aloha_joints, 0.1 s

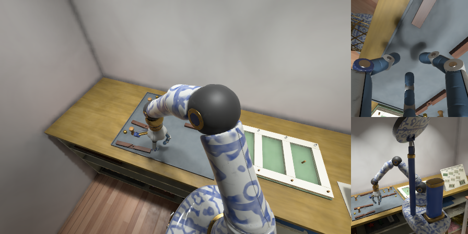R joints -47 36 9 102 -7 44 57, 335 377 100, -2 -1 -100, 100 5 -2, 38, tips 0 -27 147, 23 14 147, -23 13 147. Torso joints 573. Base. Camera 12 176 772, 60 21 -78, 33 -94 0
[-0.820, 0.629, 0.155, 1.778, -0.125, 0.765, 0.989, 0.27, 0.000, -0.027, 0.147, 0.023, 0.014, 0.147, -0.023, 0.013, 0.147, 0.573, 0.000, 0.000, 0.000]

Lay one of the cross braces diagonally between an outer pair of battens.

[-0.900, 0.725, 0.152, 1.617, -0.128, 0.818, 1.053, 0.27, 0.000, -0.027, 0.147, 0.023, 0.014, 0.147, -0.024, 0.013, 0.147, 0.573, 0.000, 0.000, 0.000]
